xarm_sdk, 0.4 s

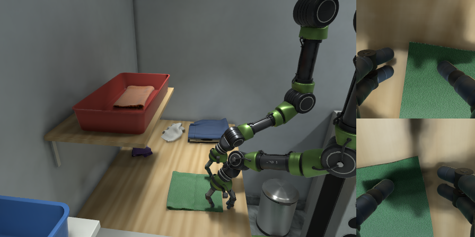R 406 -122 27, -5 0 -100, -100 3 5, 50, tips 0 -34 145, 12 33 147, -12 33 147. L 397 75 26, -5 1 -100, 99 10 -5, 50, tips 0 34 146, 12 -33 146, -12 -33 146. Base. Camera 470 873 806, 12 -90 -43, -99 -14 0
right.set_servo_cartesian([406.0, -122.1, 27.1, 177.0, -0.3, -91.9])
right.set_gripper_position(337)
right.move_thumb(0.0, -34.2, 145.4)
right.move_index(11.5, 32.9, 146.9)
right.move_middle(-11.5, 32.8, 146.8)
left.set_servo_cartesian([396.6, 75.4, 25.9, -177.2, -0.7, 95.7])
left.set_gripper_position(336)
left.move_thumb(0.0, 34.1, 145.6)
left.move_index(11.5, -32.8, 146.5)
left.move_middle(-11.5, -33.0, 146.5)
base.move(0.0, 0.0, 0.0)

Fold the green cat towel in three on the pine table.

right.set_servo_cartesian([405.6, -121.9, 23.7, 177.0, -0.3, -91.9])
right.move_thumb(0.0, -34.3, 145.3)
right.move_index(11.5, 33.0, 146.8)
right.move_middle(-11.5, 32.9, 146.8)
left.set_servo_cartesian([396.1, 75.2, 23.4, -177.2, -0.6, 95.7])
left.set_gripper_position(337)
left.move_thumb(0.0, 34.1, 145.5)
left.move_index(11.5, -33.2, 146.4)
left.move_middle(-11.5, -33.1, 146.4)
base.move(0.1, -0.1, 0.0)
